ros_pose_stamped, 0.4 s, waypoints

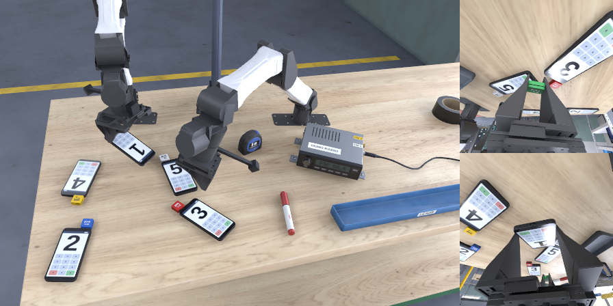R 247 -290 84, 11 11 -99, -86 51 -4, 67. L 417 -37 51, -8 -30 -95, 95 -31 2, 25. Camera 1097 -57 765, -74 8 -66, 6 100 6
right_pose: {position: {x: 0.2471, y: -0.2903, z: 0.0841}, orientation: {x: -0.492, y: 0.867, z: 0.020, w: 0.073}}
right_gripper: {position: 0.0672}
left_pose: {position: {x: 0.4168, y: -0.0374, z: 0.0506}, orientation: {x: 0.799, y: 0.580, z: -0.122, w: 0.099}}
left_gripper: {position: 0.0251}

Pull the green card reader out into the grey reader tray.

right_pose: {position: {x: 0.3094, y: -0.2699, z: 0.0766}, orientation: {x: -0.325, y: 0.925, z: 0.038, w: 0.191}}
right_gripper: {position: 0.0572}
left_pose: {position: {x: 0.2868, y: -0.0609, z: 0.0613}, orientation: {x: 0.855, y: 0.480, z: -0.172, w: 0.094}}
left_gripper: {position: 0.0151}
